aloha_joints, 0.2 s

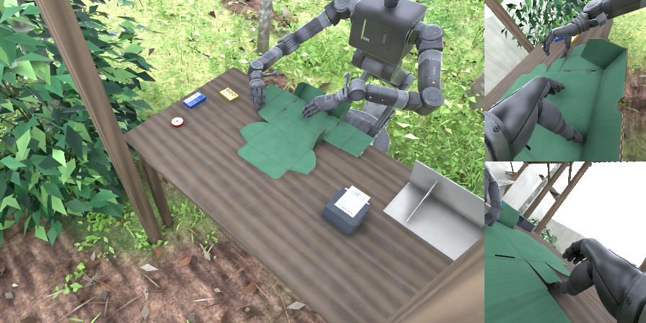R joints 58 31 -35 58 125 -38 -79, 725 -185 842, 53 55 -65, 45 46 76, 53, tips 13 12 125, 21 80 126, 4 81 125, -12 81 122, -28 83 110. L joints 76 32 -68 93 73 -52 11, 566 15 822, -2 -24 -97, -68 72 -16, 96, tips 15 14 122, 21 -105 124, 4 -107 126, -13 -107 122, -28 -102 104. Torso joints 186. Base. Camera 1652 582 1898, -46 -44 -77, -69 72 -1
[1.324, 0.565, -1.196, 1.624, 1.271, -0.902, 0.190, 1.00, 0.015, 0.014, 0.122, 0.021, -0.105, 0.124, 0.004, -0.107, 0.126, -0.013, -0.107, 0.122, -0.028, -0.102, 0.104, 1.014, 0.539, -0.605, 1.019, 2.177, -0.667, -1.385, 0.56, 0.013, 0.012, 0.125, 0.021, 0.080, 0.126, 0.004, 0.081, 0.125, -0.012, 0.081, 0.122, -0.028, 0.083, 0.110, 0.186, 0.000, 0.000, 0.000]

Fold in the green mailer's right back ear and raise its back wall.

[1.394, 0.488, -1.234, 1.518, 1.323, -1.043, 0.190, 1.00, 0.014, 0.011, 0.123, 0.021, -0.106, 0.124, 0.004, -0.107, 0.126, -0.012, -0.106, 0.122, -0.028, -0.105, 0.102, 1.026, 0.544, -0.644, 1.020, 2.213, -0.644, -1.397, 0.54, 0.015, 0.013, 0.125, 0.020, 0.080, 0.126, 0.004, 0.080, 0.125, -0.012, 0.081, 0.122, -0.028, 0.083, 0.110, 0.187, 0.000, 0.000, 0.001]
